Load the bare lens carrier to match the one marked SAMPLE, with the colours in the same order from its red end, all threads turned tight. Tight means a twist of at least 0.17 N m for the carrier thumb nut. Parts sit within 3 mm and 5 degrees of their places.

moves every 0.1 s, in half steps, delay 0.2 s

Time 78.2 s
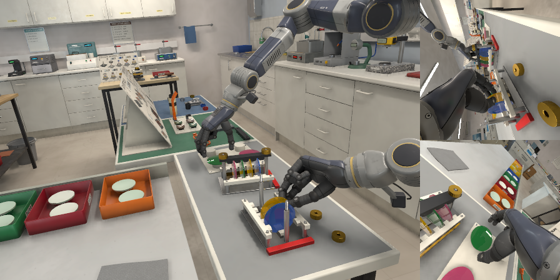C521 R500587461501600500406500466080t514499624i524594626m506594626r490540566l479539559e577492508 L535587382418556490519510402003t515463624i524446625m506445625r490459559l479460554e625558297

hold
Li500499500m500499500
Li500499500
hold
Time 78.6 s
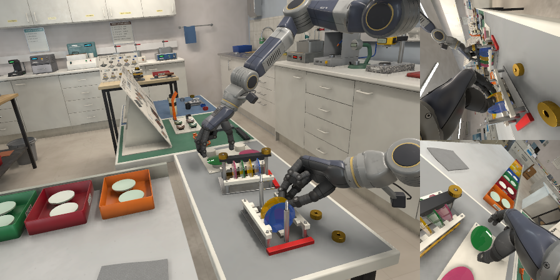C521 R500587461501600500406500466080t514499624i524594626m506594626r490540566l479539559e577492508 L535587382418556490519510402003t515463624i524445626m506444625r490459559l479460554e625558297

Li500499500m500499500
hold
Li500499500
Lm500499500
Li500499500
hold
Li500499500m500499500
L503498497
L505496498i500499500
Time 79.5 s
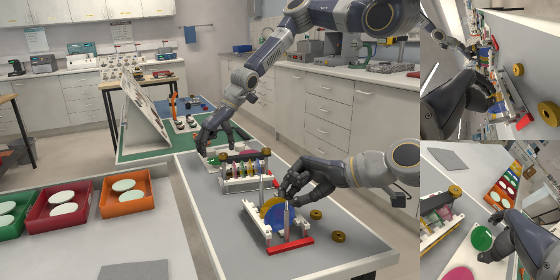C521 R500587461501600500406500466080t514499624i524594626m506594626r490540566l479539559e577492508 L535587382418556490519510402005t515462624i524442625m506441625r490459559l479460554e625558297

L509494499m500499500
L513492500i500499500
L516488502
L520484503i500499500m500499500
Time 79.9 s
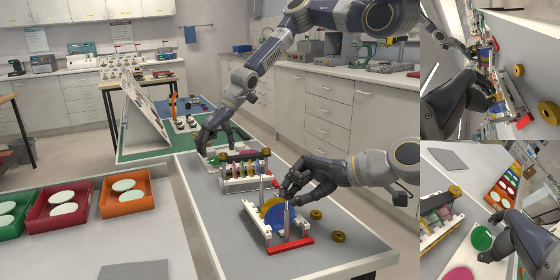C521 R500587461501600500406500466080t514499624i524594626m506594626r490540566l479539559e577492508 L537586382418556490519510402006t515462624i524441625m506440625r490459559l479460554e626557297

L516488504
Li500499500
Lm500499500
Li500499500
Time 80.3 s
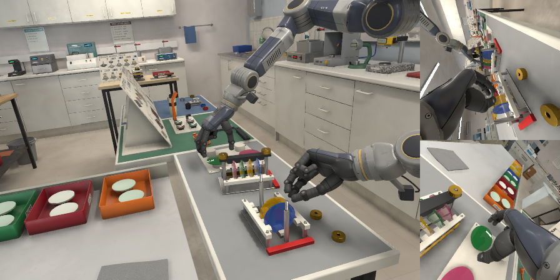C521 R500587461501600500406500466080t514499624i524594626m506594626r490540566l479539559e577492508 L539583383418556490519510402008t515462624i524440625m506439625r490459559l479460554e627558297

R501500498
R501516498 Li500499500m500499500
R501536498501502503500
R501546498 Li500499500
R501544498 Lm500499500
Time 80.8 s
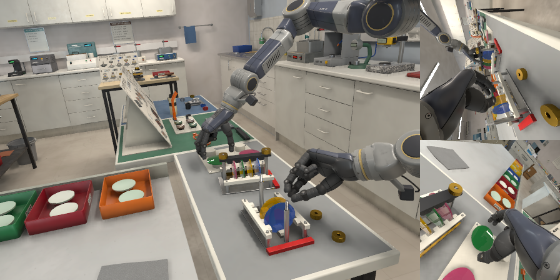C521 R499591461500600500406500467080t514499624i524594626m506594626r490540566l479539559e576496508 L539583383418556490519510402009t515462624i524439625m506438625r490459559l479460554e626558297

R503526499 Li500499500
R503508497
L503498497i500499500m500499500
hold
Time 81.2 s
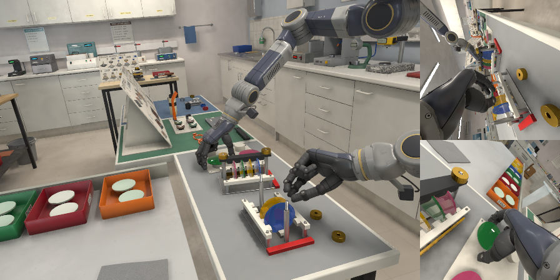C521 R499598461500600500406500467080t514499624i524594626m506594626r490540566l479539559e576501508 L539583383418556490519510402009t515462624i524438625m506437625r490459559l479460554e626558297

Rt501503500i500498500m500497500 Li500499500m500499500
Rt501504500i500496500m500495500 Lm500499500
Rt500504500
Rt500504500i500496500m500495500 Li500499500
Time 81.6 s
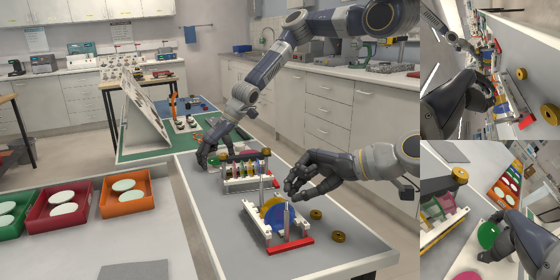C521 R499598461500600500406500467078t515500625i524593626m506593626r490540566l479539559e576502508 L539583382418556490519510402010t515462624i524437625m506436625r490459559l479460554e627557296

Rt500504500i500496500m500495500
Rt500504500i500496500m500495500
Rt500504500i500496500m500495500 Li500499500
Rt500504500i500496500m500501500
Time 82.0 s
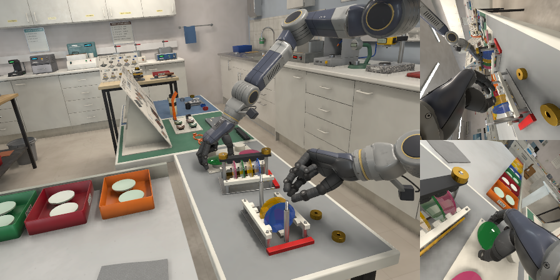C521 R499598461499600500406500467067t515505625i524588626m506587626r490540566l479539559e576502508 L539583382418556490519510402011t515462624i524436625m506436625r490459559l479460554e626557296

Rt500504500i500496500
Rt500504500i500496500
Rt500499500i500500499
R503498499t500503500i500499500m500497500
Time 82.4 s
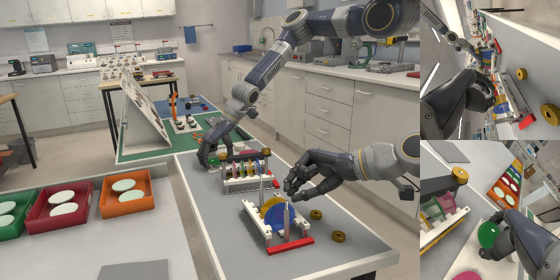C521 R499598461499600500406500467061t515509624i524584626m506586626r490540566l479539559e576502508 L539583382418556490519510402012t515462624i524436625m506436625r490459559l479460554e626557296

Rt501508500i499497500m500494499r500501498l500500498
Rt501512499i499495500m500493499r500500497l501500497
Rt500510499i499494500r500500497
Rt500510499i500491500m500495500r500500497l501501497
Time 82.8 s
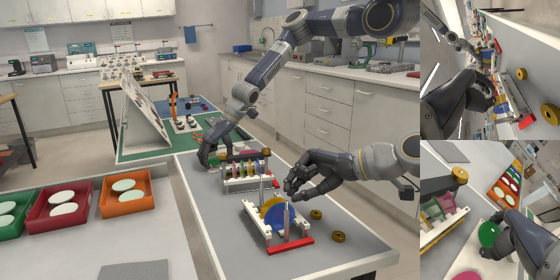C521 R499598461499600500406500467055t515513624i524583625m506581625r490540564l479539558e576502508 L539583382418556490519510402012t515462624i524436625m506436625r490459559l479460554e626557296

Rt500509499i500490499m500495499r500500497
Rt501510499i499489499r500500497l500500498
Rm500498500r500500497l500500498
R503496499 Lt500507501i500501500m500501500r500501504l500500504
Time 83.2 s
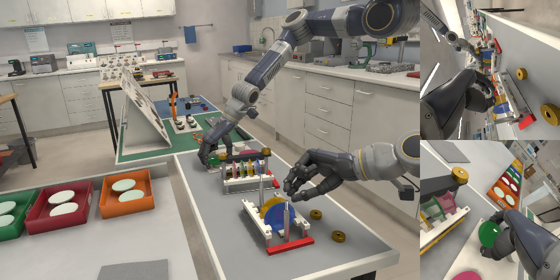C521 R499598461500600500406500467050t514514624i524582625m506577624r490540561l479540555e576502508 L539583382418556490519510402012t515462624i524436625m506436625r490459559l479460554e626557296

R503480499i499492500r500501497l500501498
R503460499
R506446496491494501500e514464508 Lr500500502l500500502e498498499
R509438493482486502500r499501499l500501499e537492520 Lr500500502
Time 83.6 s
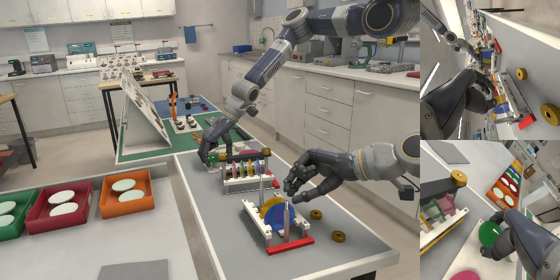C521 R499595461499600500406500467050t514514624i524582625m506577625r490541558l479541553e576501508 L539583383418556490519510402016t515468625i524436625m506437625r490460563l479460557e626557296

R512436485477482504500e562530530
R521438472472480506500e567562525 Lr500500502l500501501
R528442459470478506500t502510499r500502499e564570518
R530446454470478506500e551570506
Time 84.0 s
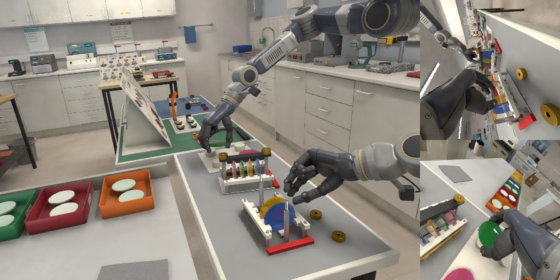C521 R501582458498599486410492458050t514514624i524582625m506577625r490542556l478542551e584499512 L539584382418556490519510402017t514469625i524436625m506437625r490460565l479460559e627557296

R534458449470478506500e541570498
R536464445470480506500e533564493
R537468441470480506500e526562488
R539474442470478506500e521562484
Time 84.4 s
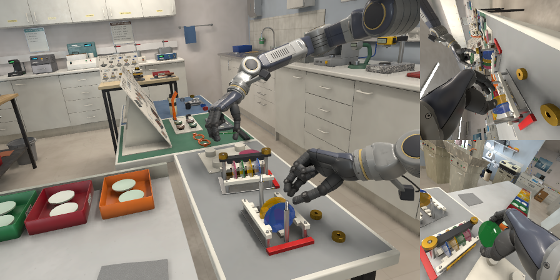C521 R509570445498592461419475446050t515514624i524582625m506577625r490543556l478542551e598517514 L539583382418556490519510402017t514469625i524436625m506437625r490460566l479461560e627557296

R540478440470478506500e517562478 L514488503504500501500
R540480438470480506500e512562475 L531470509509500504500
R540482438470480506500e509560471 L540450519518500504500
R540486438471478504500e504558467 L541436526526500505500
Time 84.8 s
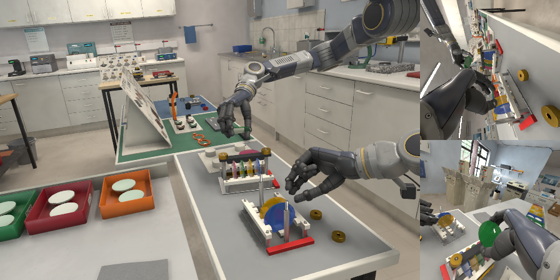C521 R516565433501582443429461442050t515514624i524582625m506577625r490543556l478542551e602527511 L541582383418556491519512403017t514469625i524436625m506437625r490460566l479461560e628557297

R539488438471478504500e501556464 L540426530529500507500
R537492435470478506500e499554463 L537424533529498507500
R537494435470480506500e498552461 L531422537529498507500
R539494436470480506500e497550458 L526420538531500509500
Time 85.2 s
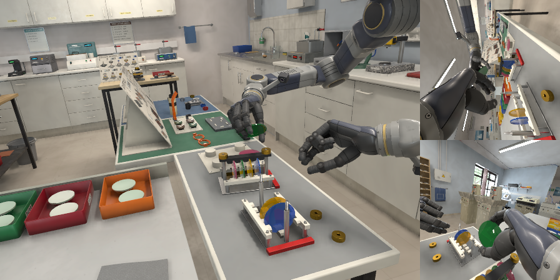C521 R526561417510565425442442442050t515514624i524582625m506577625r490543556l478542551e604543502 L550565391415553503519535408017t514469625i524436625m506437625r490460566l479461560e638561301

R536496443474480505500 L514432537529500509500
R532498450477484504500 L494452534526500505500
R522498465484490503500 L475478527516500504500
L466504515506500502500
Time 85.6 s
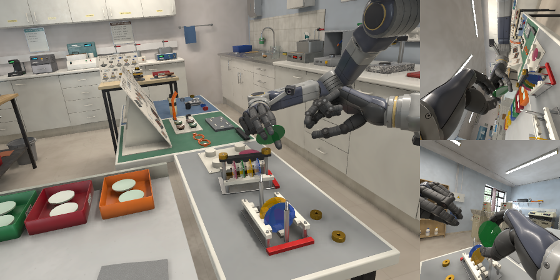C521 R533560405519551416452430447050t515514624i524582625m506577625r490543556l478542551e603551495 L553551399412547512517553417017t514469625i524436625m506437625r490460566l479461560e641566308

R503498497500498500500 L474512505
hold
hold
hold
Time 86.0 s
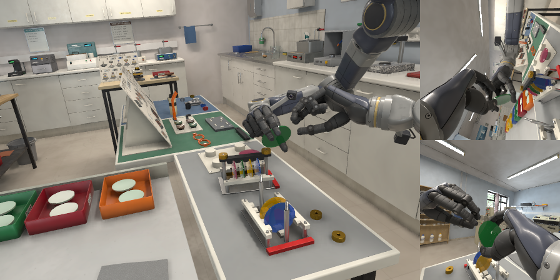C521 R535559402521547414454427449050t515514624i524582625m506577625r490543556l478542551e603555491 L547551402412545514516557419017t514469625i524436625m506437625r490460566l479461560e640569315

L500500500
L491506501
L484510503499502502500
L482512502499504502500
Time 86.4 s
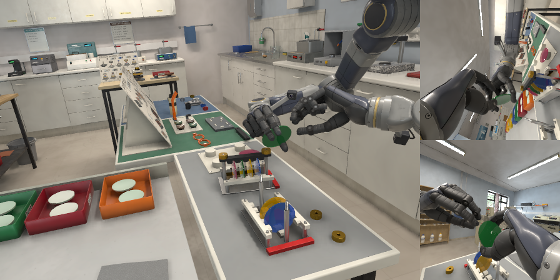C521 R535559402521547414454427449050t515514624i524582625m506577625r490543556l478542551e603554491 L546551402412545514516557419017t514469625i524436625m506437625r490460566l479461560e640569315

L483510500499504502500
L489504500
hold
Rt500510499
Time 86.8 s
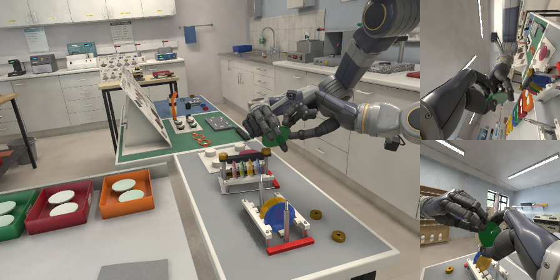C521 R535560402521547414454427449050t515514624i524582625m506577625r490543556l478542551e603554491 L542554403412544516514556419017t514469625i524436625m506437625r490460566l479461560e636569315

hold
Lt501495500i500505500m500504500
Lt501494500
Lt500494500i500506500m500505500
Lt500494500i500506500m500505500
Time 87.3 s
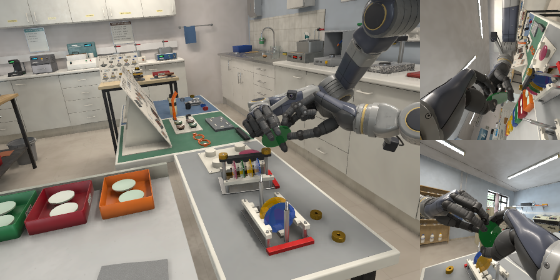C521 R535559402521547414454427449050t514514624i524582625m506577625r490543556l478542551e603554491 L542554403412544516514557419013t515467625i524439626m506439625r490460566l479461560e636569315

Lt500495500i500506500m500505500
Lt500494500i500506500m500505500
Lt500498500i499505500m500505500
Lt500494498i499503499m500501499
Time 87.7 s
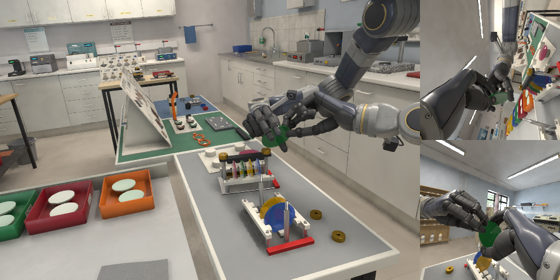C521 R535559402521547414454427449050t514514624i524582625m506577625r490543556l478542551e603554491 L542554403412544516514557419002t515461625i524445626m506444625r490460566l479461560e636569315

Rt503510499 Lt501488495i498505497m500503497r500500498l500500498
Lt502482493i498506496m500505496r500500497l501500497
Li498507497
Rt501507500i500493500 Li498508497r500500497l501499497
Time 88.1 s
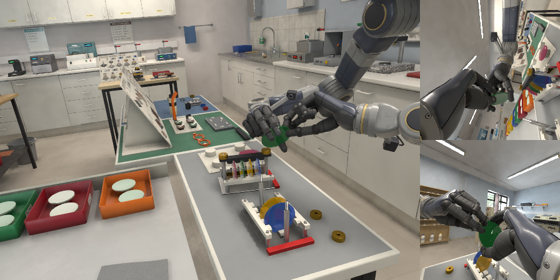C521 R535559402521547414454427449050t515514624i524582625m506577625r490543556l478542551e603554491 L542554403412544516514557419000t515460625i524446626m506445625r491460565l478461559e636569315

Rt500502500i500498500m500499500 Lt502485495m499506497r500500497
Rt499499500i500501500m500501500 Ll500500498
Rt500498500i500502500m500503500 Lr500500497l500500498
Rt500498500i500503500m500504500
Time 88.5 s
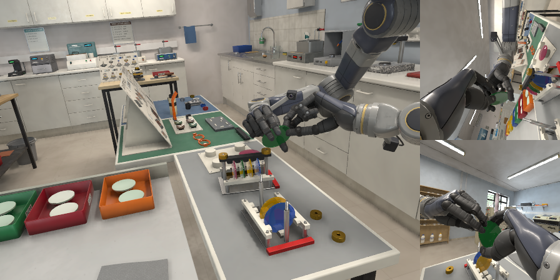C521 R535559402521547414454427449053t515512624i524583625m506578625r490543556l478542551e603554491 L542554403412544516514557419000t515459625i524446626m506445625r491460561l479460555e636569315

Rt500497500i500504500m500505500 Lr499500497l500499498
Rt500489500i499512500m500513500r500498504l501498502
Rt500488500i499509500m500513500r500499503l500499503
Ri500505500r500498507l500498506 Lr500499499l500499498
Rm500504500r500500504
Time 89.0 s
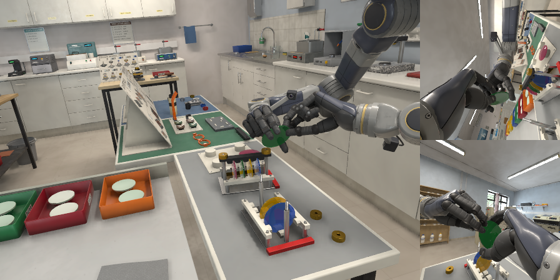C521 R535559402521547414454427449070t514505624i524592626m506588625r490542558l479541552e603554491 L542554403412544516514557419000t515459625i524446626m506445625r490460558l479459553e636569315

Rr500500504l500500503
Rr500500502l501500502 Lr500499499
Rr500500502
hold
